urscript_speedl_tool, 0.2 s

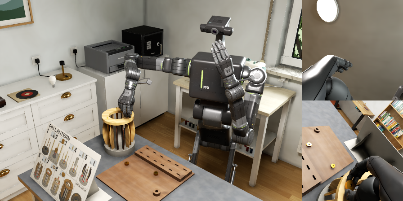R -121 806 1472, 0 100 0, -33 0 -94, 17, tips 15 30 124, 23 62 125, 6 62 124, -10 40 64, -21 39 58. L 328 431 1435, -34 -53 78, 21 76 61, 96, tips 15 12 123, 21 -106 124, 4 -106 125, -13 -107 122, -28 -104 102. Base. Camera 1885, 0 44 90, 100 0 0

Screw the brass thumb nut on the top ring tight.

speedl(in_tool([-0.001, -0.001, 0.002, 0.00, 0.00, 0.34]), a=5) # right
rq_move(250) # right
set_thumb([0.003, 0.026, -0.011]) # right
set_index([-0.003, -0.018, -0.005]) # right
set_middle([-0.004, -0.015, -0.005]) # right
set_ring([0.000, 0.000, -0.013]) # right
set_little([0.004, 0.000, -0.007]) # right
speedl(in_tool([0.000, 0.000, 0.000, 0.00, 0.00, 0.00]), a=5) # left
rq_move(0) # left
set_thumb([0.000, 0.000, 0.000]) # left
set_index([0.000, 0.000, 0.000]) # left
set_middle([0.000, 0.000, 0.000]) # left
set_ring([0.000, 0.000, 0.000]) # left
set_little([0.000, 0.000, 0.000]) # left
set_base([0.000, 0.000, 0.00])
